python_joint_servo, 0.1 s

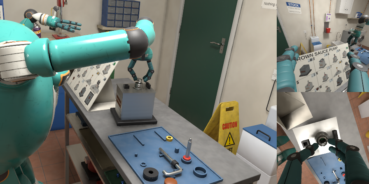R joints 106 36 -75 78 -79 85 -97, 512 5 207, 7 12 -99, 95 -31 3, 25, tips 0 -20 146, 12 21 147, -12 23 146. L joints -9 46 73 134 -75 73 -102, 302 429 350, 90 -39 -17, -40 -92 -1, 126, tips 0 75 145, 12 -74 147, -12 -74 147. Torso joints 483. Base. Camera 36 -1004 559, 40 85 -35, 92 -39 10
right.servo_j([1.847, 0.622, -1.314, 1.357, -1.383, 1.484, -1.695])
right.gripper.move(0.025)
right.move_thumb(0.000, -0.020, 0.146)
right.move_index(0.012, 0.021, 0.147)
right.move_middle(-0.012, 0.023, 0.146)
left.servo_j([-0.154, 0.799, 1.269, 2.337, -1.314, 1.278, -1.784])
left.gripper.move(0.126)
left.move_thumb(0.000, 0.075, 0.145)
left.move_index(0.012, -0.074, 0.147)
left.move_middle(-0.012, -0.074, 0.147)
torso.move(0.483)
base.move(0.000, 0.000, 0.000)

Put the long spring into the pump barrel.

right.servo_j([1.824, 0.752, -1.325, 1.499, -1.441, 1.440, -1.583])
right.gripper.move(0.033)
right.move_thumb(0.000, -0.026, 0.146)
right.move_index(0.012, 0.023, 0.147)
right.move_middle(-0.012, 0.024, 0.146)
left.servo_j([-0.155, 0.800, 1.269, 2.339, -1.315, 1.278, -1.782])
